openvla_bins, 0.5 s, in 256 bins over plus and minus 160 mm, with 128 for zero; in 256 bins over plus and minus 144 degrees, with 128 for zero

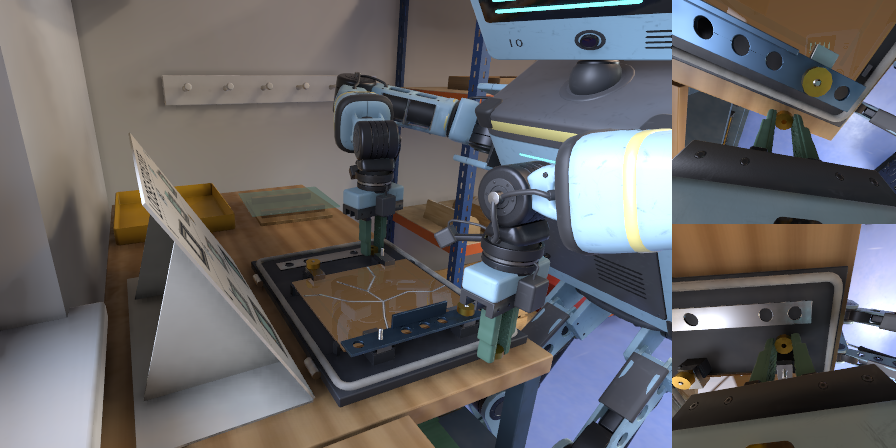R 71 45 832, 0 94 34, 82 -20 54, 22. L 207 160 554, -2 94 34, 81 -19 55, 22. Base. Camera 372, 1 -94 -35

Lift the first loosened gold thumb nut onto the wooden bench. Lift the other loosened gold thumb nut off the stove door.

128 135 131 128 134 130 0 128 139 132 128 135 130 0 128 128 128
